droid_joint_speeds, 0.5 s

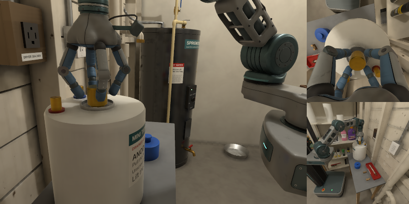R joints 40 -83 42 55 0 83 -7, 550 223 288, 0 0 -100, 65 76 0, 54, tips 0 -37 157, 37 0 157, 0 37 157, -37 0 157. Torso joints 585. Camera 262 591 399, 36 -89 -29, -92 -38 4

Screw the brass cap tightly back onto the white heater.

[0.04, -0.04, 0.03, -0.04, 0.01, 0.00, -1.98, 0.66, 0.000, 0.000, 0.000, 0.000, 0.000, 0.000, 0.000, 0.000, 0.000, 0.000, 0.000, 0.000, 0.006]
